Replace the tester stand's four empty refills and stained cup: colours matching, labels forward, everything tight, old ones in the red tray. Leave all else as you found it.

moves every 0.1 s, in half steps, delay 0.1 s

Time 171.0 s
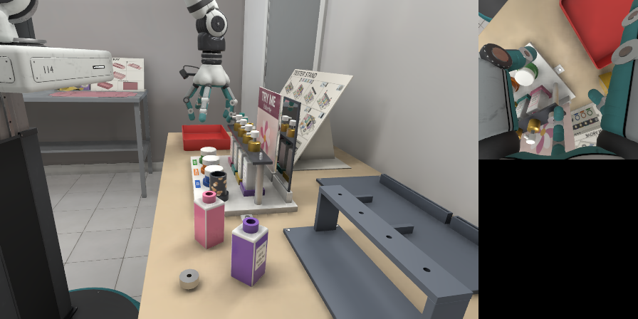C520 R480544467500600500598500519099t500442646i611464631m535547647r467546646l388464629e426400434

R528498464i503499497
R539498476
R541500496r496509501
R534500516r497512501
R519498531r500513501
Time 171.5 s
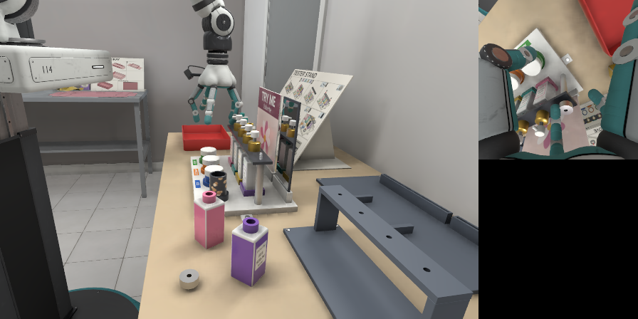C520 R486543460500600500598500518096t500442646i611464631m535547647r464538646l388464629e429401431

R501498538r505511501
R475496532r508505500
R457496522r508500500
R452496504r505496500
R458498487r504495500
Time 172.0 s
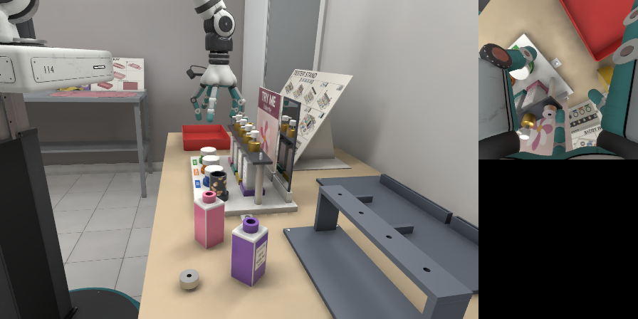C520 R484543468500600500598500518105t500442646i612464630m535547647r466555646l388464629e428402435

R482498471r500494500
R508498461r499495500
R528498464
R539500476r494502501
R543502495r491508501
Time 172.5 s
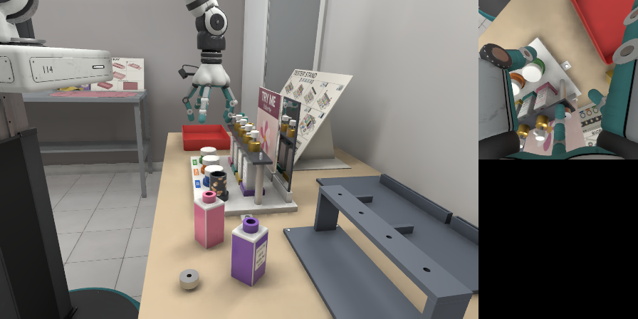C520 R482543461500600500598500519094t500442646i612464630m535547647r473540646l388464629e427399431

R537502514r492514502
R522500531r493515501
R503498539r499513500
R477496533r505507500
R462496523r508501500
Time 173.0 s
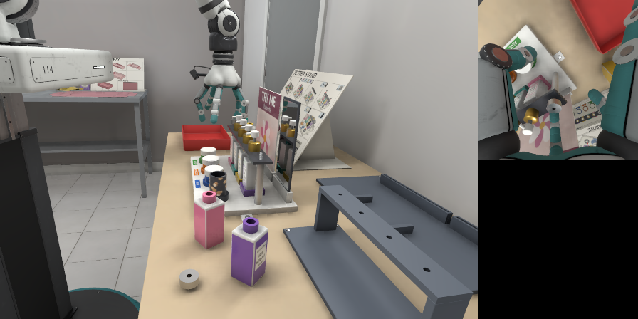C520 R488543465500600500598500518107t500442646i612464630m535547647r455551646l388464629e431403433

R470496512r512496501
Rr512491501
Rr509489500
R498500497r505491500
R494500497r499495500
